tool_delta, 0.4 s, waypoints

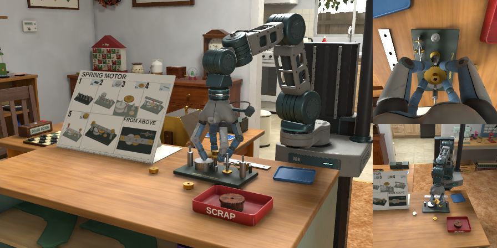R 88 354 1151, 0 100 0, -98 0 -18, 48, tips 0 -27 157, 29 0 157, 0 39 157, -38 0 157. Base. Camera 423, 0 23 97, 100 1 0

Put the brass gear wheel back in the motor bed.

R500500517500500500499t500499500i501500500m500501500r499500500
